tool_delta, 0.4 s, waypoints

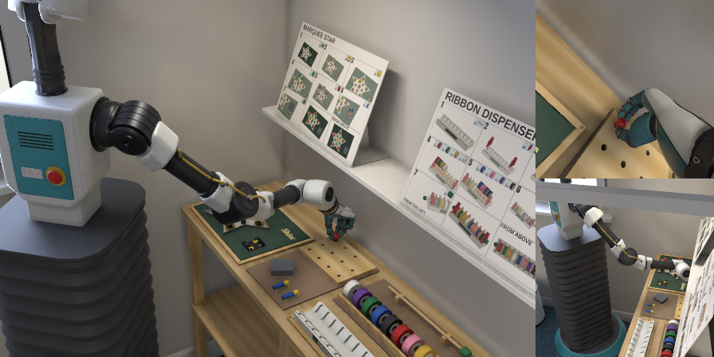R 230 1118 1634, 1 100 -1, 74 0 67, 16, tips 15 31 124, 24 61 125, 7 61 126, -9 40 59, -21 40 54. Base. Camera 1160, 1 49 87, 100 -1 0

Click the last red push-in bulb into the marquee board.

R500500488500500500485t501507498i499498500m500496498r500500499l500501499 B500500500
